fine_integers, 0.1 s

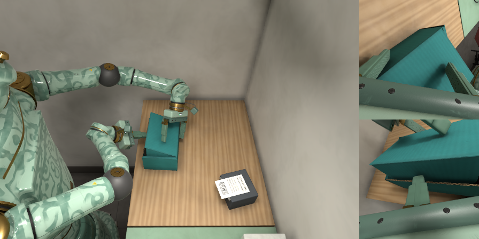R 442 197 110, 80 20 -56, 5 -96 -27, 0. L 565 158 105, -27 -56 -78, -76 -37 53, 109. Base. Camera 405 -503 986, 18 64 -75, 96 -27 1
44221,19710,10967,-25584,1121,-12951,0,56471,15764,10451,21674,-11823,378,10921,0,0,0

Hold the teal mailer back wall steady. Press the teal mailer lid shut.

44408,19709,11082,-25554,1125,-13047,0,56462,15954,9944,21763,-12039,410,10824,2,5,-1
